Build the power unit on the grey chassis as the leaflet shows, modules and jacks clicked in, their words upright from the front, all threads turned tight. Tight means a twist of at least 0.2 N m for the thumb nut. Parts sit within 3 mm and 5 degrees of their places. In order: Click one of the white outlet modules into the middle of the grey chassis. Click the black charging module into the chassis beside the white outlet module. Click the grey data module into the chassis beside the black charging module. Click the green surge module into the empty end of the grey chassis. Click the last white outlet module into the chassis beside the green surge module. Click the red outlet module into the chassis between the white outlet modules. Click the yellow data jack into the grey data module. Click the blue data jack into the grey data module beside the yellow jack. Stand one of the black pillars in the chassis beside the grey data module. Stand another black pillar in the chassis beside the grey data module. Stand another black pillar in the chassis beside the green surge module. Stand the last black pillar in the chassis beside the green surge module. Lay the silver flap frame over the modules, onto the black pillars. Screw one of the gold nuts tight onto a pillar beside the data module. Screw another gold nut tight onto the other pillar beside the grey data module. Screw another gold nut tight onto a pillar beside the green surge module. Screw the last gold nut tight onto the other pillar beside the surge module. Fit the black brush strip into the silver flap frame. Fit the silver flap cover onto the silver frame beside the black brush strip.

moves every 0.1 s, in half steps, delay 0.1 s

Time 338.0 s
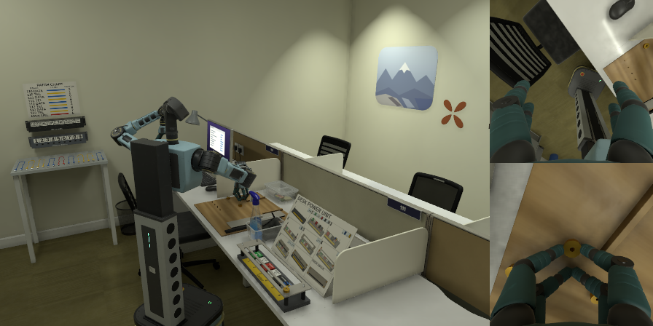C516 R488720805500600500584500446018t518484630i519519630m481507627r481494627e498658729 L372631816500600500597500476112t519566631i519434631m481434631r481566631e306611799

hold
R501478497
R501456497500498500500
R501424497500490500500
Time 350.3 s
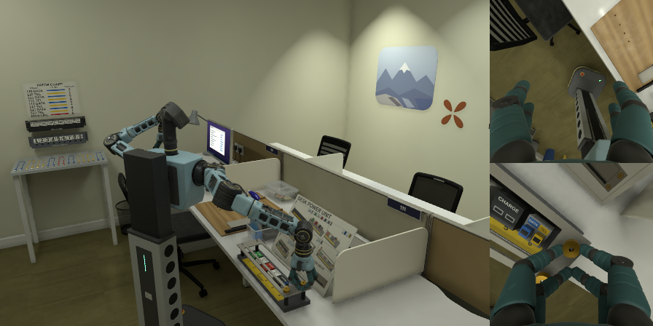C516 R550703548500600500586500448018t518483631i519517630m481506627r481494627e483620568 L382631762500600501597500476112t519566631i519434631m481434631r481566631e316611746

R486502520500660500500
R492502523500660500500
R497502525500660500500
R501502525500658500500
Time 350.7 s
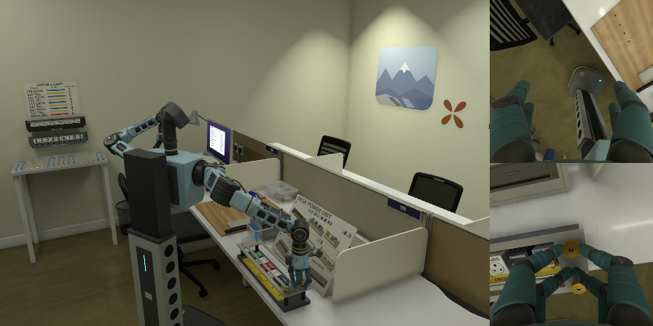C516 R548703551500600500518500402018t518483631i519517630m481506627r481494627e481616568 L382631762500600501597500476112t519566631i519434631m481434631r481566631e316611746

R508502525500658500500
R513502523500658500500e518484508
R516502519500660500500
R518502514500646500500
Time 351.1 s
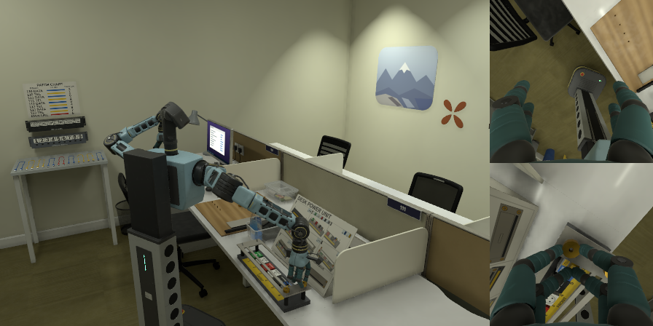C516 R549703555500600499438500422018t518483631i519517630m481506627r481494627e483612569 L382631762500600501597500476112t519566631i519434631m481434631r481566631e316611746

R519502510500622500500
R513502506500586500500
R508502503500550500500
R504502500
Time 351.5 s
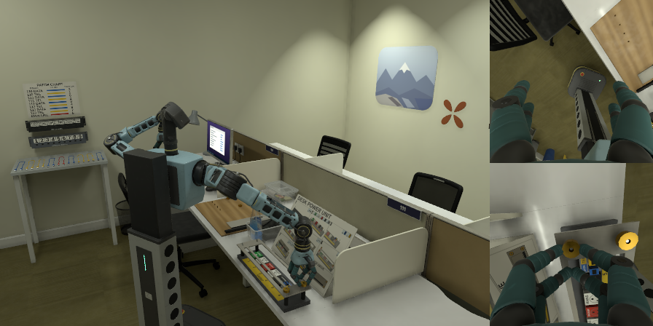C516 R551703556500600499404500474018t518483631i519517630m481506627r481494627e486610570 L382631762500600501597500476112t519566631i519434631m481434631r481566631e316611746

hold
hold
hold
R500502500500498500500t501509497i500486495m500495498r500505498
R500502500500494500500t500503499i500495498m500498499r500502499
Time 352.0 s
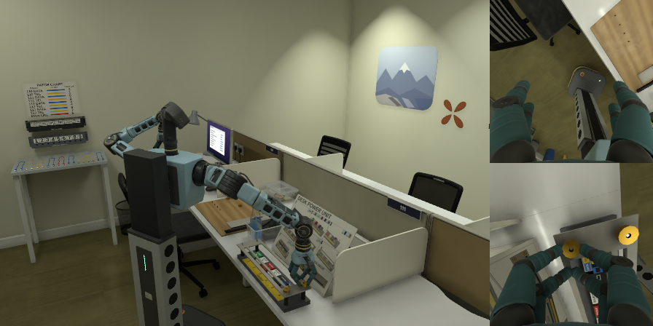C516 R552703557500600499402500480018t518483631i519517630m481506627r481494627e487610570 L382631762500600501597500476112t519566631i519434631m481434631r481566631e316611746

R497502499500486500500t500499500i500501500m500501500r500499500
R497502497500476500500t500497500i500503500m500503500r500497500
R492500497500454500500t500495500i500505500m500505500r500495500
R490500495502430499500t500494500i500507500m500511502r500488502
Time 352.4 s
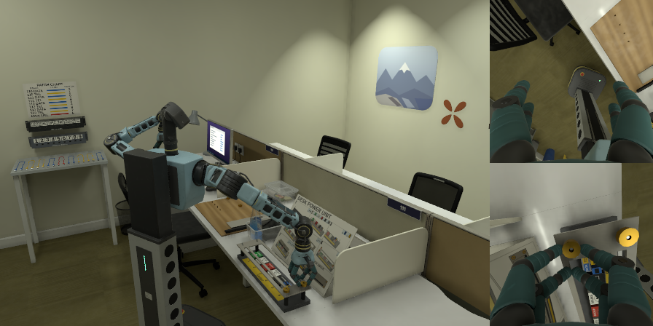C516 R551703556500600499403500475022t518481631i519519630m481508627r481493628e487610570 L382631762500600501597500476112t519566631i519434631m481434631r481566631e316611746

R486498492502396499500t500496500i500505501m500512503r500487503
R484498487500370500500i500501501m500510503r500489503
R485498482500350500500t501500500m500507502r500493502
R487498477500342500500r500496501
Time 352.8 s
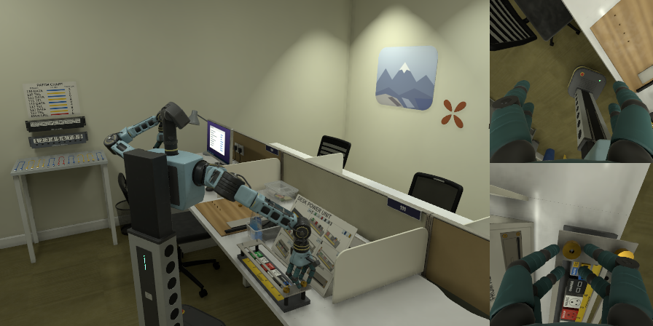C516 R550703555500600500425500434033t518476631i519525631m481519630r481481630e484612569 L382631762500600501597500476112t519566631i519434631m481434631r481566631e316611746

R491498476500338500500
R496498474500338500500
R503500475500338500500m500501500r500499500
R508500476500338500500
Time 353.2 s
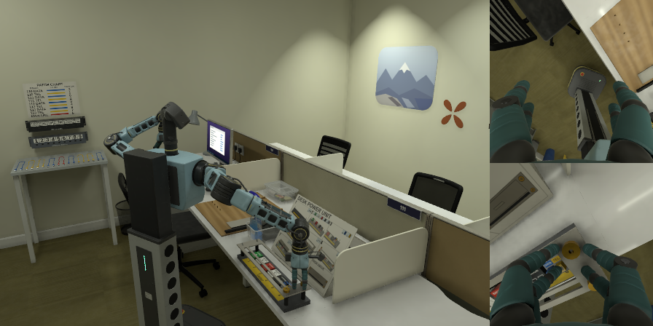C516 R548703552500600500500500400031t519476631i519524631m481523631r481477631e481615568 L382631762500600501597500476112t519566631i519434631m481434631r481566631e316611746

R514500480500338500500
R517498483499338498500
R521498488499338498500
R522498491499336498500
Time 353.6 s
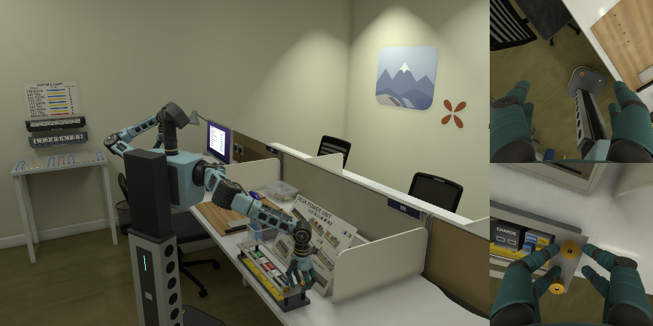C516 R550703548500600501576500435031t519476631i519524631m481523631r481477631e482619568 L382631762500600501597500476112t519566631i519434631m481434631r481566631e316611746

R523500498498338501500
R524500501498338501500
R524500508500338500500
R522498513500338500500
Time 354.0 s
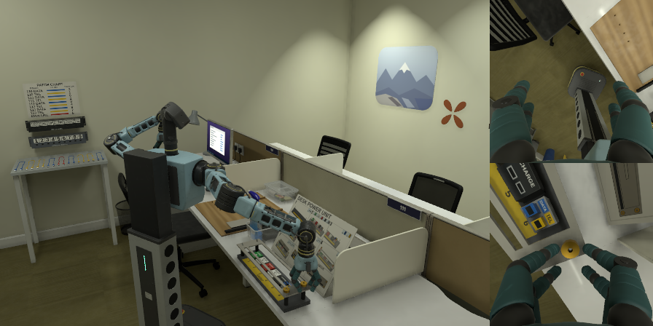C516 R554703547500600501599500516031t519476631i519524631m481523631r481477631e485623568 L382631762500600501597500476112t519566631i519434631m481434631r481566631e316611746

R518498519500338500500
R512498521499338498500
R507500523499336498500
R504500526500336500500
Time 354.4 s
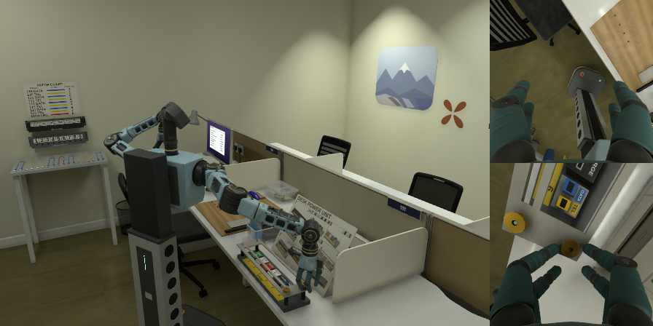C516 R557703549499600500551500586031t519476631i519524631m481523631r481477631e487625569 L382631762500600501597500476112t519566631i519434631m481434631r481566631e316611746

R497500527500338500500
R493498526500338500500
R487498522500338500500
R484498519500342500500
